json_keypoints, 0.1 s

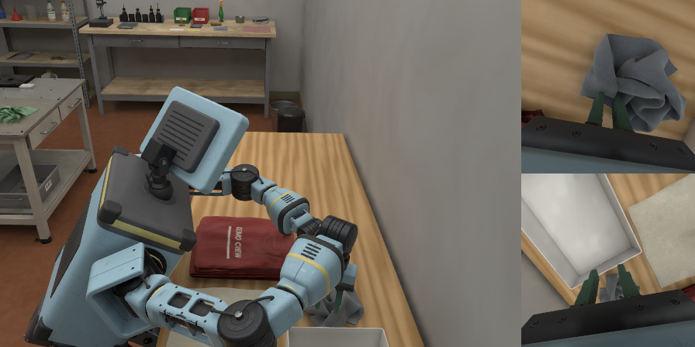R 521 -327 219, -5 -7 -100, -88 48 1, 35. L 600 -87 47, 21 -3 -98, -14 -99 0, 15. Base. Camera 184 -1069 1041, 18 85 -49, 98 -20 2
{"right": {"points": [526.5, -318.4, 338.9, 545.0, -340.1, 219.2, 496.9, -314.0, 219.6]}, "left": {"points": [575.1, -82.9, 164.2, 597.7, -104.3, 46.9, 602.7, -69.5, 46.8]}, "base": [0.0, 0.0, 0.000]}

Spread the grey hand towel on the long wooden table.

{"left": {"points": [574.7, -82.2, 164.2, 597.2, -103.5, 46.9, 602.2, -68.7, 46.8]}, "base": [0.0, 0.1, 0.000]}
